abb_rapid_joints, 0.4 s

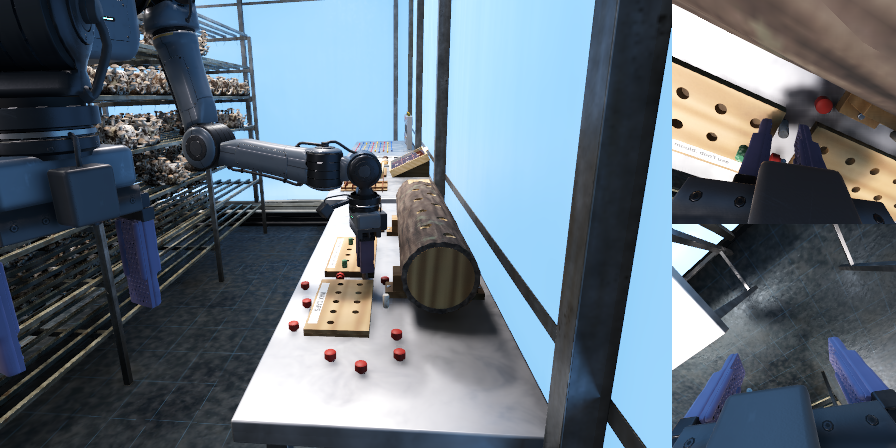R joints 90 41 -110 80 -71 3 130, 547 -305 232, 0 0 -100, 0 -100 0, 94. L joints 8 0 8 80 22 -88 8, 462 329 35, 0 0 -100, 62 -78 0, 28. Torso joints 639. Base. Camera 860 -460 381, -49 83 -28, 86 50 -4
T_ROB_R: MoveAbsJ [89.8,40.7,-109.5,80.2,-70.6,3.1,130.0], vmax, fine, tool0;
T_ROB_R: g_MoveTo 94.0;
T_ROB_L: MoveAbsJ [7.6,0.3,7.8,80.1,22.5,-87.5,8.3], vmax, fine, tool0;
T_ROB_L: g_MoveTo 27.6;
Set_torso [639.3];
Set_base [0.0,0.0,0.0];

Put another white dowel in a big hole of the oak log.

T_ROB_L: MoveAbsJ [7.7,0.0,8.2,79.1,22.0,-86.6,7.9], vmax, fine, tool0;
T_ROB_L: g_MoveTo 0.0;
